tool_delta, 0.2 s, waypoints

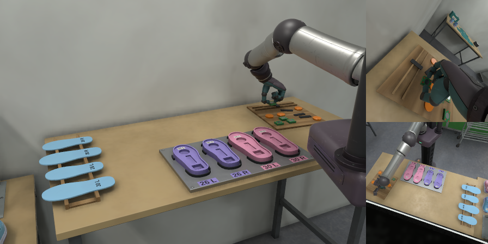R 378 512 1374, 0 100 0, 94 0 33, 11, tips 17 28 107, 17 65 108, 6 43 68, -10 40 61, -21 39 55. Base. Camera 555, 0 40 92, 100 1 0

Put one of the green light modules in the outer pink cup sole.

R463497480500500475489t500504498i501495498m500500497r500500498l500500498
